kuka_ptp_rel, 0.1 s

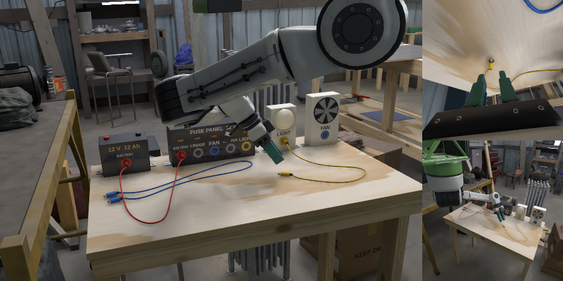R joints -47 69 103 76 -108 -68 87, 810 -86 885, -18 -54 -82, 95 -31 0, 28. Torso joints 480. Base. Camera -174 363 1318, 91 -23 -33, -26 -96 -5

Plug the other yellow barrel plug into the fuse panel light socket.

PTP_REL {A1 -0.08, A2 0.01, A3 0.03, A4 0.14, A5 0.03, A6 0.02, A7 -0.07}
